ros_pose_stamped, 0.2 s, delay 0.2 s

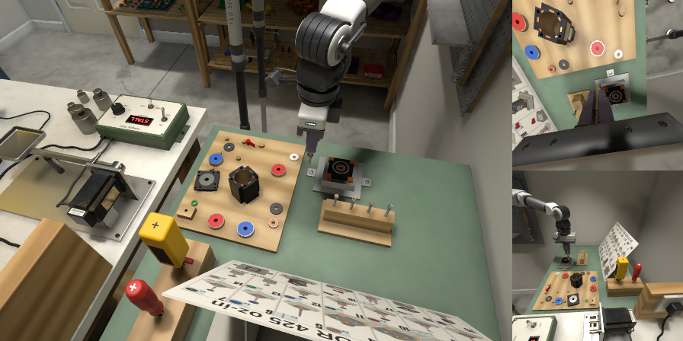R 661 210 148, 0 0 -100, -100 -1 0, 7. Base. Camera 1103 255 612, -58 -23 -78, -29 96 -7
pose: {position: {x: 0.6611, y: 0.2101, z: 0.1484}, orientation: {x: -0.710, y: 0.704, z: 0.002, w: 0.001}}
gripper: {position: 0.0068}
base: {forward: 0.0000, left: 0.0000, turn_left: 0.000}

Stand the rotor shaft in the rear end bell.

pose: {position: {x: 0.6224, y: 0.2736, z: 0.1280}, orientation: {x: -0.711, y: 0.704, z: 0.003, w: 0.001}}
gripper: {position: 0.0000}
base: {forward: -0.0001, left: 0.0001, turn_left: 0.000}
